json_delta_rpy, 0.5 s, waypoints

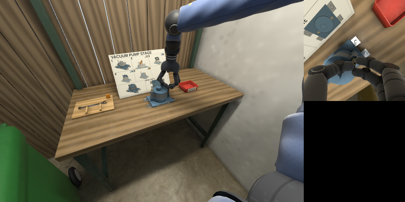R 710 -262 98, 0 1 -100, -56 -83 -1, 0, tips 0 -13 158, 15 12 161, -15 4 157. Base. Head -13 39. Camera 139 -25 474, 76 -17 -63, -22 -98 0

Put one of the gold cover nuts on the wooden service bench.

{"arm": {"position": {"x": 0.0, "y": 0.6, "z": 20.2}, "rotation": {"roll": 0.0, "pitch": 0.0, "yaw": -0.2}, "thumb": {"thumb_x": 0.0, "thumb_y": 5.3, "thumb_z": -3.3}, "index": {"index_x": 0.0, "index_y": -7.9, "index_z": -3.9}, "middle": {"middle_x": 0.0, "middle_y": -0.1, "middle_z": 0.1}}}
